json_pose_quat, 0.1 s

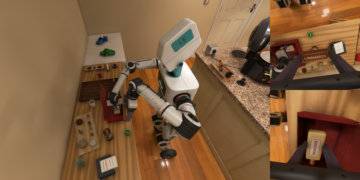R 527 -46 70, 1 -24 -97, 100 5 0, 56. L 422 209 370, 25 0 -97, 0 100 0, 98. Base. Camera 399 682 1090, -5 -68 -73, -99 11 -3
{"right": {"position": [0.527, -0.046, 0.070], "rotation": [0.089, 0.682, 0.721, -0.085], "gripper": 0.056}, "left": {"position": [0.422, 0.209, 0.370], "rotation": [0.128, 0.000, 0.992, -0.001], "gripper": 0.098}, "base": [0.000, 0.000, 0.000]}

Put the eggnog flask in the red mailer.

{"right": {"position": [0.526, -0.049, 0.043], "rotation": [0.089, 0.682, 0.721, -0.084], "gripper": 0.049}, "left": {"position": [0.422, 0.210, 0.371], "gripper": 0.095}}
